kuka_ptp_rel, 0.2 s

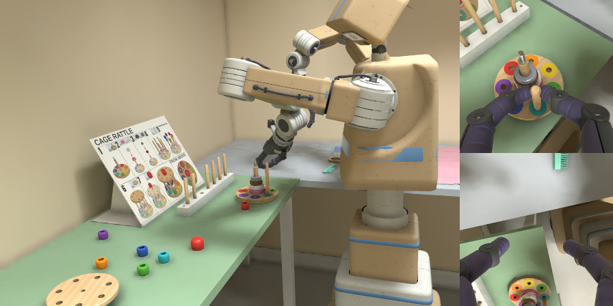R joints 150 44 -133 123 -71 33 -6, 327 -331 201, 0 0 -100, -97 26 0, 60, tips 0 -38 146, 0 38 146. L joints 106 6 -106 127 -56 -40 -110, 363 -28 122, 50 -50 -71, -71 -71 0, 6, tips 0 11 146, 0 -12 146. Torso joints 446. Base. Camera -51 1206 495, 39 -89 -24, -92 -39 -7

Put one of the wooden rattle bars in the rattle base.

R: GRIP(60.1)
L: PTP_REL {A1 -1.01, A2 -0.14, A3 -0.48, A4 -0.54, A5 0.55, A6 -0.83, A7 -0.96}
L: GRIP(0.0)
